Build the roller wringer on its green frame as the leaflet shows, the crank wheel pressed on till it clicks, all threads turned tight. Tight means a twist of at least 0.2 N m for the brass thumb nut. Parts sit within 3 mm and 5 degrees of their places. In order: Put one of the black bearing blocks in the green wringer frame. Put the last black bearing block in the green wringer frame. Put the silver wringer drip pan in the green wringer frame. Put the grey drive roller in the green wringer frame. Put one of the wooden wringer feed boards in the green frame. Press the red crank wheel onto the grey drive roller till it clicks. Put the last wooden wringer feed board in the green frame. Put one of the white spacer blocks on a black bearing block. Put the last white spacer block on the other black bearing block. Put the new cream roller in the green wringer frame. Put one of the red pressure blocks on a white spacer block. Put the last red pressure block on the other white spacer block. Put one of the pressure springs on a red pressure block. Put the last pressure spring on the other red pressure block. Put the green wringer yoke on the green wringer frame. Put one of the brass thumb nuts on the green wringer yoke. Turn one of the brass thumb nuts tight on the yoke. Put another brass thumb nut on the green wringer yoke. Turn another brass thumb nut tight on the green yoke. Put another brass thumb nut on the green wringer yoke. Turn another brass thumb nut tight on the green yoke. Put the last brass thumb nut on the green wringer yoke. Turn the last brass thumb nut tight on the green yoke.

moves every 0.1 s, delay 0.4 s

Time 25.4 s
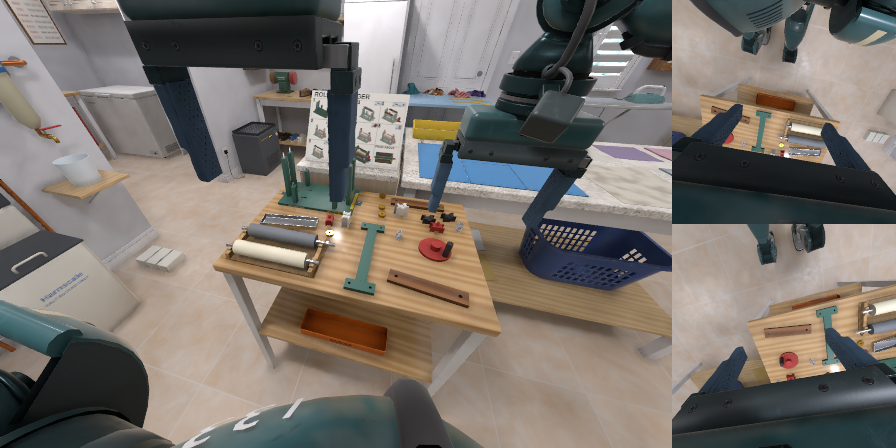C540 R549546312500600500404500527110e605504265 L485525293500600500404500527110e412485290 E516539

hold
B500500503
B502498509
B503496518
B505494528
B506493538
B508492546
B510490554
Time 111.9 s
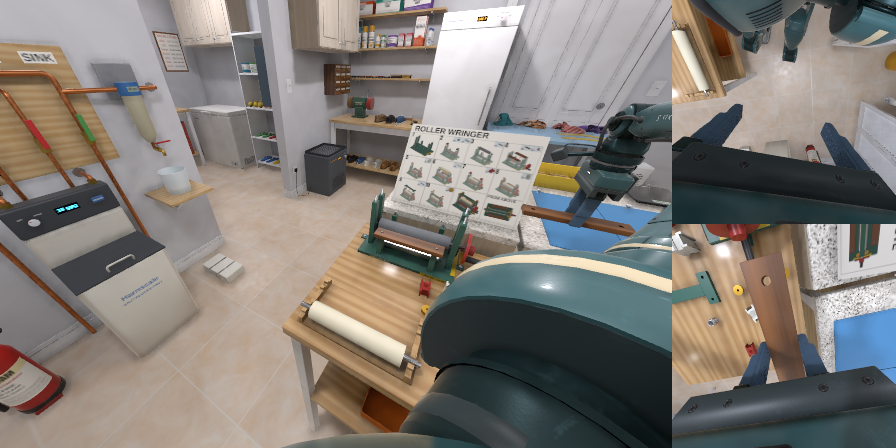C535 R636575367499600500549500587039e602508301 L439527253500600500422500437110e399487192 E461534

R453501531
R453501531
R453501531
R453501531
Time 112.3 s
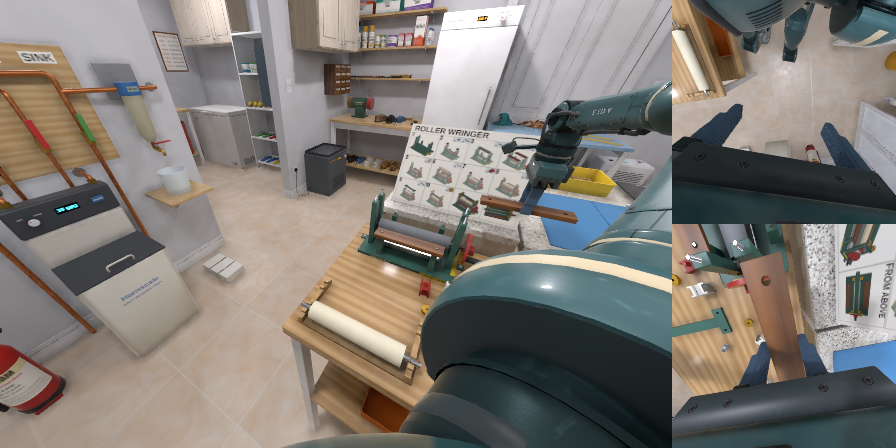C535 R616576380499600500549501587039e596507309 L439527253500600500422500437110e399487192 E461534

R453501532
R454501532
R454502531
R455506530500500501500
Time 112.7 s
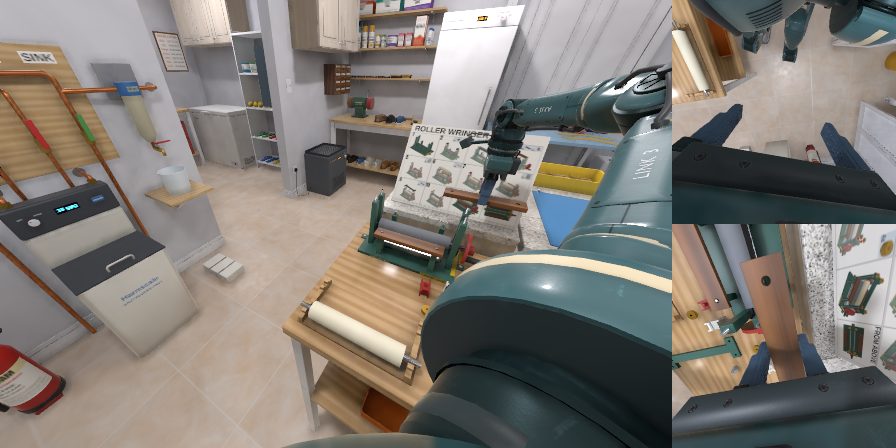C535 R596576393499600500549501587039e589510319 L439527253500600500422500437110e399487192 E461534

R463517524
R473528518
R486532510
R494533504
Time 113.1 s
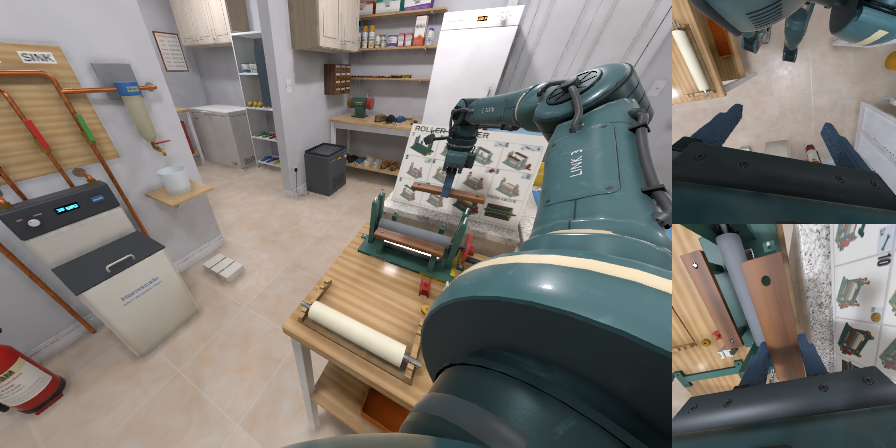C535 R577577406499600499549501587039e574514332 L439527253500600500422500437110e399487192 E461534

R499532501
R500530500
R500522500
R500513500
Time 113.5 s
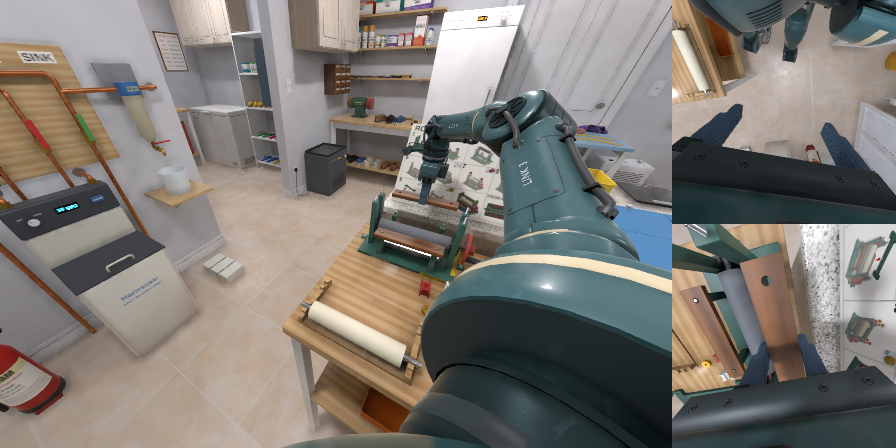C535 R569590410498600499549501587039e568521337 L439527253500600500422500437110e399487192 E461534

R500507500
R500503500
hold
hold
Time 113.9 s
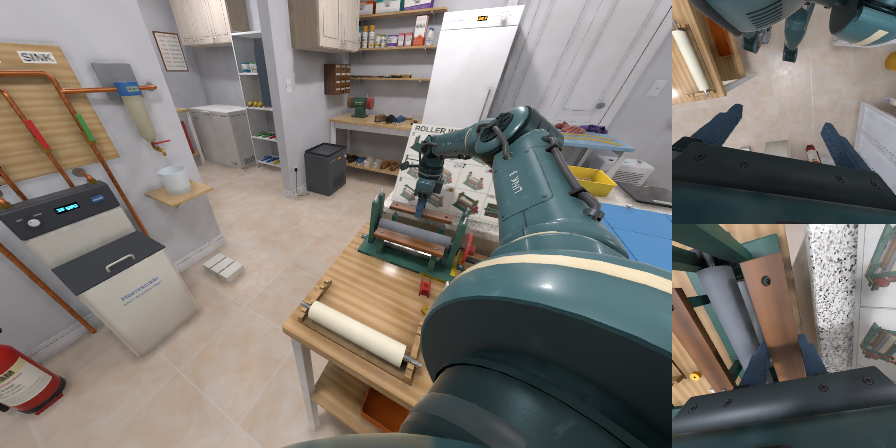C535 R569600411498600500549501587039e568525339 L439527253500600500422500437110e399487192 E461534

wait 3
R500502500
R500504500
R500505500501500500500
R500505500
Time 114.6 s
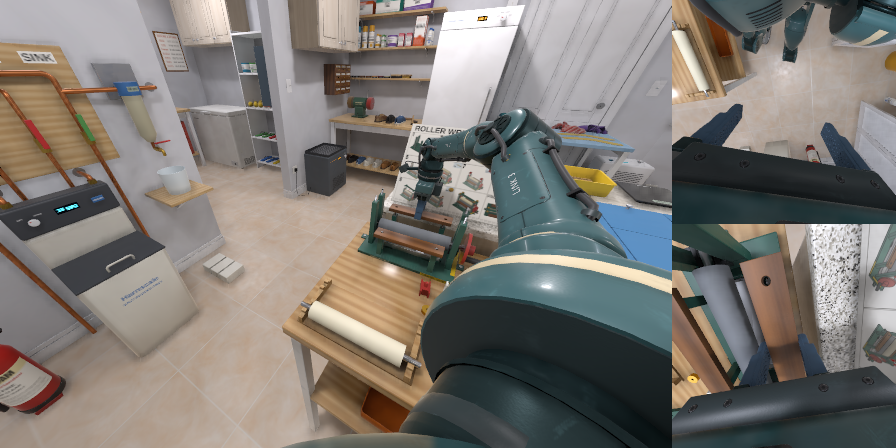C535 R569601411498600500549501587039e568525339 L439527253500600500422500437110e399487192 E461534

R500506500
R500506500
R500506500
R500505500
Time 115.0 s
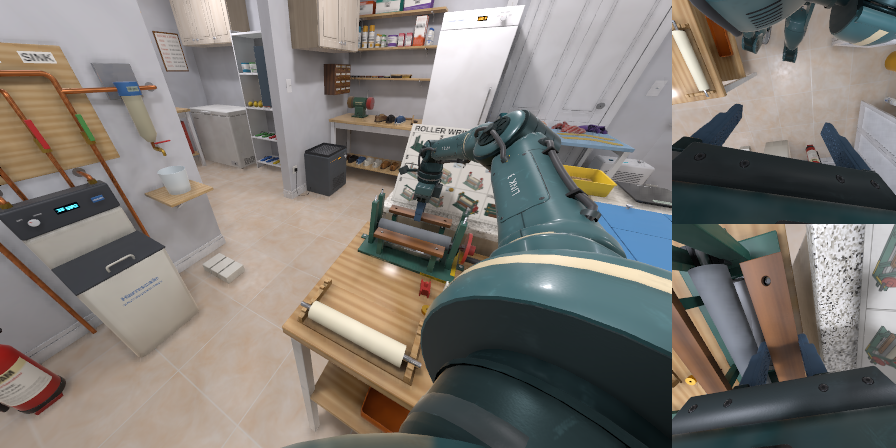C535 R569603411498600501549500587039e568525339 L439527253500600500422500437110e399487192 E461534

R500505500
R500504500
hold
hold
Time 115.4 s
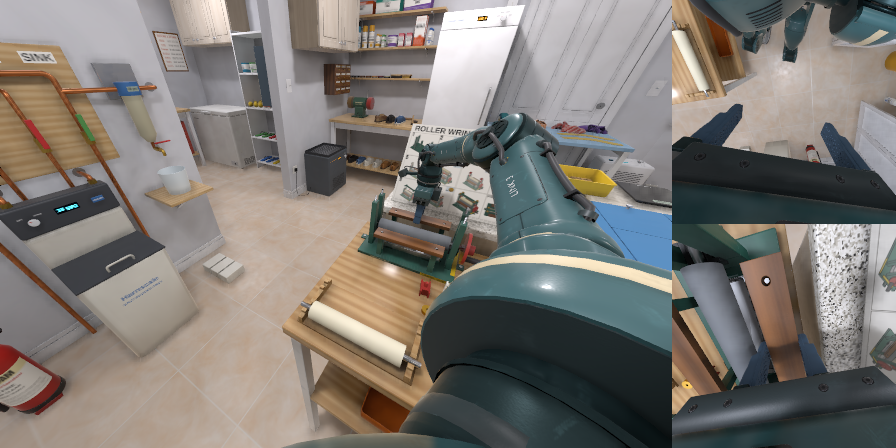C535 R569605411498600501549500587039e568527339 L439527253500600500422500437110e399487192 E461534

hold
R500500500
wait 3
R500500500500500500511
hold
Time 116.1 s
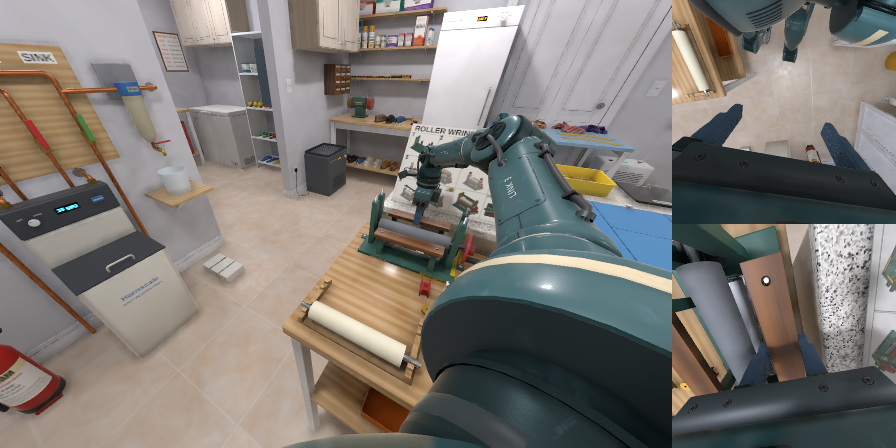C535 R569606411498600501549500587039e568527339 L439527253500600500422500437110e399487192 E461534

hold
hold
hold
hold
R500489500
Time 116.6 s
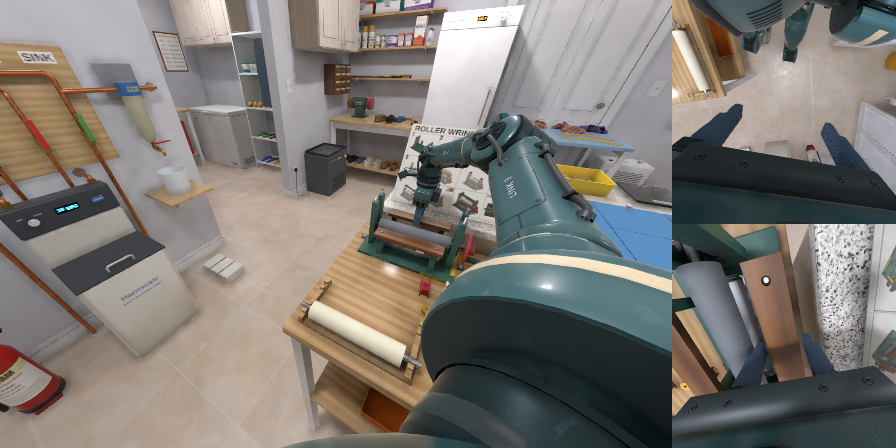C535 R569606411498600501549500587050e568527339 L439527253500600500422500437110e399487192 E461534

R500478498500498500500
R501475486500489499500
R502480472500479499500
R503488461500472500500
R503496456500469500500
R503501454499467500500e533484468
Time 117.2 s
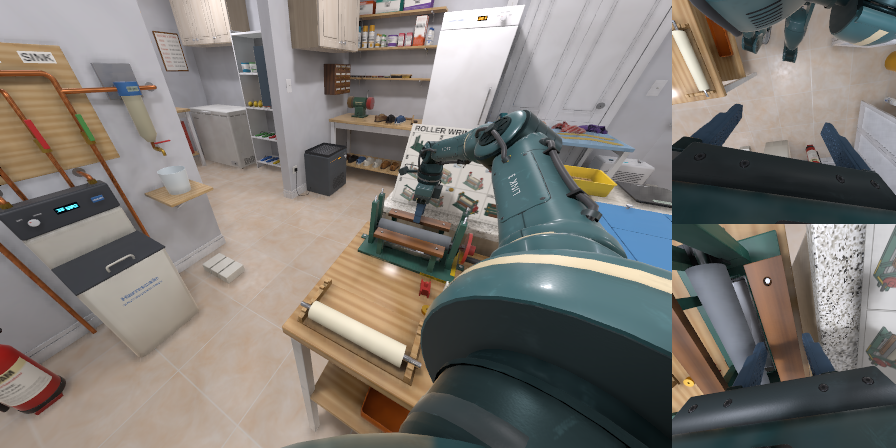C535 R569600410498600501546500589050e571522336 L439527253500600500422500437110e399487192 E461534

R503501453499466500500e525483469
R503501453499466499500
R503501453499466499500
R504501453499466499500
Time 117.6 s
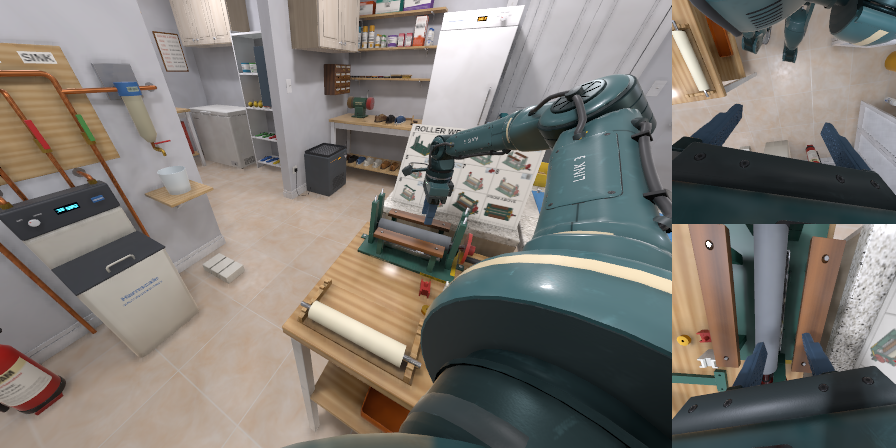C535 R570596393499600501507499600050e586512323 L439527253500600499422500437110e399487192 E461534

R504501454499467499500
R504500454499467500500
R504501454499467500500
R503507459499470500500
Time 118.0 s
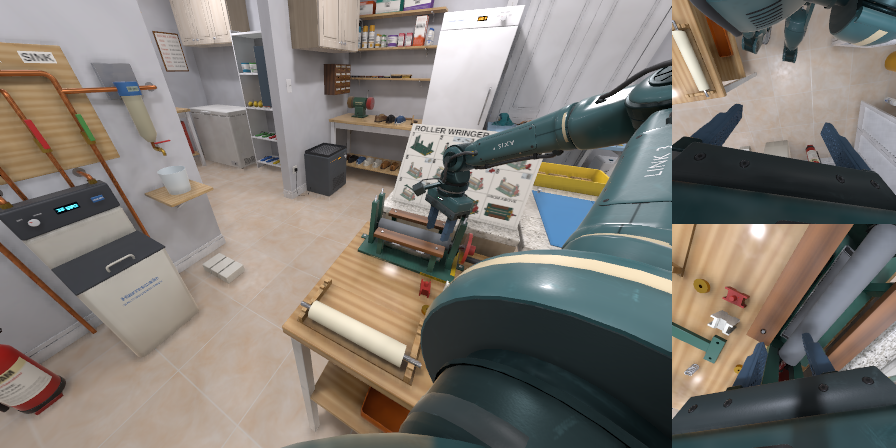C535 R571597374499600501459499591050e594505310 L439527253500600500422500437110e399487192 E461534

R502513466499476499500
R502518479499485499500e500498497
R501518491499494500500
R500512498
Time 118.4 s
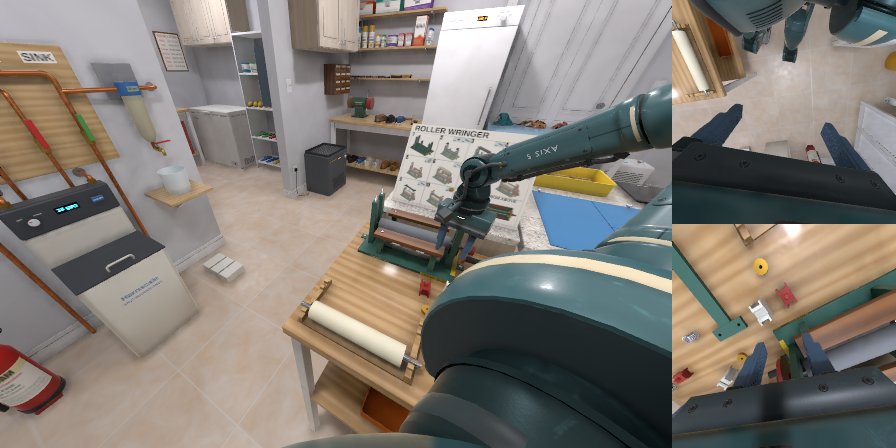C535 R573597354499600501421499561050e598499297 L439527253500600500422500437110e399487192 E461534

R500504500500500500500
hold
hold
hold
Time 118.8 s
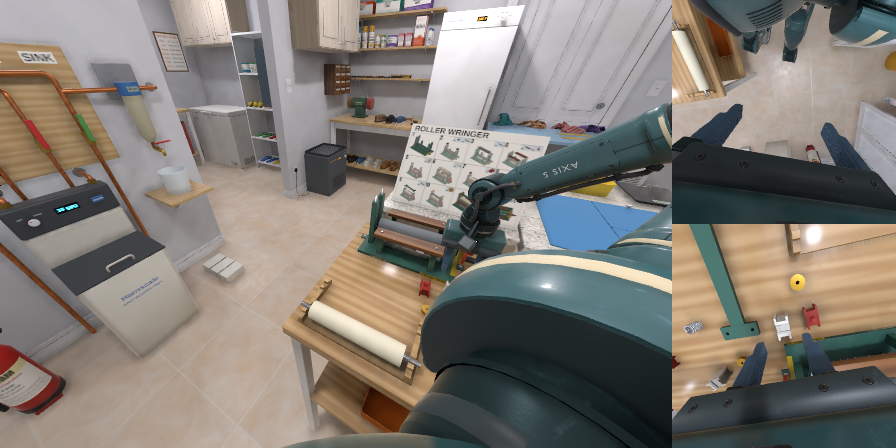C535 R573605347500600500411500545050e598500297 L439527253500600500422500437110e399487192 E461534

R501510500500501500500
R502520500
R502526500500501501500
R501527500
